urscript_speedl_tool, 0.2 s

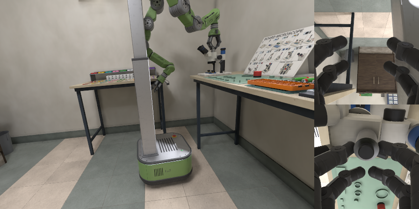R 502 -111 1342, 0 100 0, 99 0 12, 25, tips 18 -20 147, 18 21 146, -18 9 143, -18 -10 143. L -51 212 1378, -67 74 -2, 3 0 -100, 50, tips 18 33 147, 18 -33 147, -18 -33 147, -18 33 147. Base. Camera 943, -2 26 97, 100 8 0

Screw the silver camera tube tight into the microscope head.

speedl(in_tool([0.005, 0.010, 0.000, 0.00, 0.00, -0.62]), a=5) # right
rq_move(208) # right
set_thumb([-0.001, -0.036, 0.011]) # right
set_index([0.005, 0.054, 0.019]) # right
set_middle([0.000, 0.014, 0.001]) # right
set_ring([0.000, -0.002, 0.007]) # right
speedl(in_tool([0.000, 0.000, 0.000, 0.00, 0.00, 0.00]), a=5) # left
rq_move(153) # left
set_thumb([0.000, 0.000, 0.000]) # left
set_index([0.000, 0.000, 0.000]) # left
set_middle([0.000, 0.000, 0.000]) # left
set_ring([0.000, 0.000, 0.000]) # left
set_base([0.000, 0.000, 0.00])
